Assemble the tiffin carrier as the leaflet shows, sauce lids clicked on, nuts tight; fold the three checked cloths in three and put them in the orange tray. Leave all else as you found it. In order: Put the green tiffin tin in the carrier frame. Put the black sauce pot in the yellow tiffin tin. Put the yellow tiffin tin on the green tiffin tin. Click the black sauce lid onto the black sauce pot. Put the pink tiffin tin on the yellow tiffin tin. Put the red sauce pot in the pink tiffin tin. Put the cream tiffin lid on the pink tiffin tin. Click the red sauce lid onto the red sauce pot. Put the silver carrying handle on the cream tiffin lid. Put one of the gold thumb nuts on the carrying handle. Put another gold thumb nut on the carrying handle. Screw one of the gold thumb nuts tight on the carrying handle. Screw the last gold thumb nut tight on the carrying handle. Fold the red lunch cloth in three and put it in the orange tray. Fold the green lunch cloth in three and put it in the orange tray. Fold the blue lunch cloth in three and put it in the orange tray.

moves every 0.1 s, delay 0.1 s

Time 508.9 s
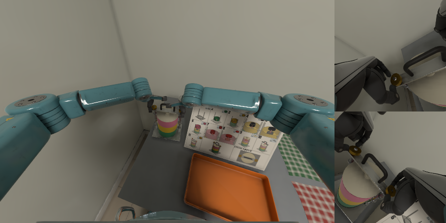C546 R520609354500600500501500600013t518526606i518565607m506545564e588555300 L479609364501600500510500401013t516475607i518439608m506457574e418555300 E500546

Lt502495499i500505500
Rt499502499 Lt502495499i500505500
Lt502495500i501505500
L500499500t502495500i501505500
Lt502495500i501505500
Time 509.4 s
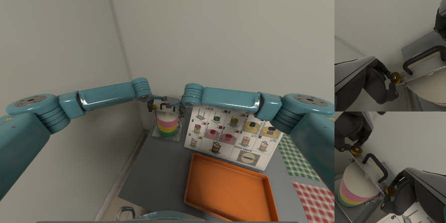C546 R520609354500600500501500600013t518527607i518565608m506545564e588555300 L479609363501600500510500401005t516471607i519445608m506457574e418556300 E500546

Lt502494499i500500499
L501500501t501494499
Lt501494499
Lt501494499
Lt501494499
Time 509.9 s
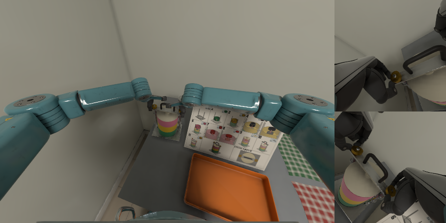C546 R520609354500600500501500600013t517527607i518565608m506545564e588555300 L478609363501600500510500401000t516466607i519445608m506457574e418555300 E500546

L500500500
Lt502495499
Lt502495499
Lt501495499
Lt501496497i500503498m500500499
Lt502490493i502509495m500500497
Lt503485489i503514491
